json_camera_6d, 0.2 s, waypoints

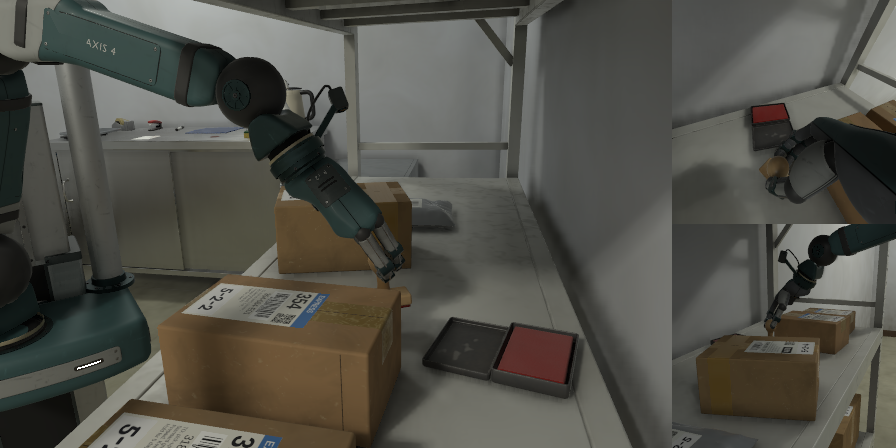R 50 39 621, 38 66 65, 45 48 -75, 25, tips 15 27 124, 24 68 125, 6 67 125. Camera 1206, -4 -96 -28
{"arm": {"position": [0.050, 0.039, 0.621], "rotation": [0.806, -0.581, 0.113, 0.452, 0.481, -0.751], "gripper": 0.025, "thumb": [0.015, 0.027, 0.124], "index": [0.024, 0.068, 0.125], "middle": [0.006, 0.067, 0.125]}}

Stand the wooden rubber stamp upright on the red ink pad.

{"arm": {"position": [0.096, 0.042, 0.596], "rotation": [0.820, -0.561, 0.115, 0.448, 0.503, -0.739], "gripper": 0.011, "thumb": [0.016, 0.037, 0.122], "index": [0.023, 0.062, 0.124], "middle": [0.006, 0.063, 0.124]}}
